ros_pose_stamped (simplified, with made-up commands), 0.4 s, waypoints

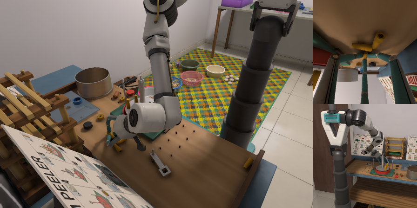R 583 -310 26, -4 -71 -70, 85 -40 35, 10, tips 0 -11 198, 9 8 198, -10 5 198. Base. Camera 866 172 567, -60 -53 -60, -65 76 -2
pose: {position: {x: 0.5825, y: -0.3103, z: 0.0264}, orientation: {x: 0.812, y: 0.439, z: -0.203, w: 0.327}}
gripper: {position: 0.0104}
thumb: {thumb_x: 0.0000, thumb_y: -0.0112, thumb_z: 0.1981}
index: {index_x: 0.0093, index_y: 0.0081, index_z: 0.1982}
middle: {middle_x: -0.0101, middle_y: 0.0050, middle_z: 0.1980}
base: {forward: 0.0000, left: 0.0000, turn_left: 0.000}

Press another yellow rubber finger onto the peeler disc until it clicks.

pose: {position: {x: 0.5802, y: -0.3089, z: 0.0443}, orientation: {x: 0.804, y: 0.457, z: -0.211, w: 0.317}}
gripper: {position: 0.0000}
thumb: {thumb_x: 0.0000, thumb_y: -0.0030, thumb_z: 0.1959}
index: {index_x: 0.0018, index_y: -0.0044, index_z: 0.1944}
middle: {middle_x: 0.0004, middle_y: 0.0021, middle_z: 0.1946}
base: {forward: 0.0000, left: 0.0001, turn_left: 0.000}
